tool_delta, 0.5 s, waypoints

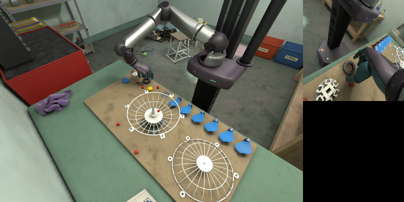R -55 574 703, 3 99 12, 97 0 -25, 44, tips 15 6 124, 15 87 126, 6 43 74, -10 40 66, -21 39 59. Base. Camera 626, -2 76 65, 100 3 0

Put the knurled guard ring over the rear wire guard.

R496503523501500500501t500500500i500500500m500500501r500500499l501500500 B500500500
